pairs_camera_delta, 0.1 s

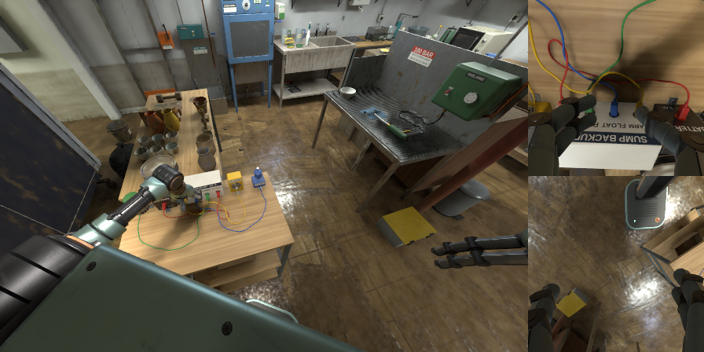R 392 162 301, 0 64 77, -95 -24 20, 126, tips 0 -75 146, 12 74 147, -12 74 147. L -329 112 786, -7 46 89, -96 21 -18, 44, tips 0 31 145, 12 -30 147, -12 -30 147. Base. Camera 824, 0 -64 -77

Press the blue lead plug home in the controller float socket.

R: position x=+0 y=+0 z=+0 rotation rx=+0.1 ry=+0.0 rz=+0.0 | L: position x=+5 y=+2 z=-26 rotation rx=+1.0 ry=+0.0 rz=-0.1 grip=+1 thumb thumb_x=+0 thumb_y=+0 thumb_z=+0 index index_x=+0 index_y=+0 index_z=+0 middle middle_x=+0 middle_y=+0 middle_z=+0 | base forward=+0 left=+0 turn_left=+0.0
